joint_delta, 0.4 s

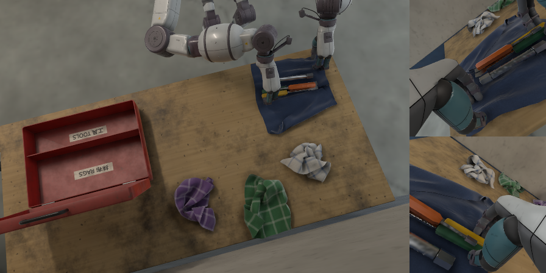R joints 97 31 -58 106 34 -97 63, 808 -67 826, 0 -1 -100, 99 -14 0, 35, tips 22 32 153, 30 87 154, 5 88 154. L joints 71 35 -26 121 34 -96 32, 732 184 821, 3 -1 -100, -99 12 -3, 26, tips 22 -35 152, 30 -81 154, 6 -83 154. Torso joints 285. Base. Camera 1279 -448 2020, -29 5 -96, 30 95 -4

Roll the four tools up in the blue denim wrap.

R499502501501500500499485t501515496i499491498m500496499 L498500499500498503500503t500504501i500500500m500501501 B500500500
